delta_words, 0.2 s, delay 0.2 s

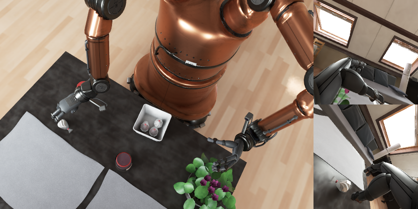R -240 1037 386, -36 93 -8, -75 -34 -57, 60, tips 13 3 105, 19 77 106, 5 75 105, -8 34 55. L 283 832 205, -100 4 0, 2 40 92, 81, tips 13 10 103, 18 -89 104, 3 -89 105, -11 -90 102. Camera 1597, 11 91 39, 99 -12 0

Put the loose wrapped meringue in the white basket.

R right 9 down 13 near 12 tipaway 12 ccw 10 tipleft 7 close 8t500504500i501495500m500497500r500500501 L right 0
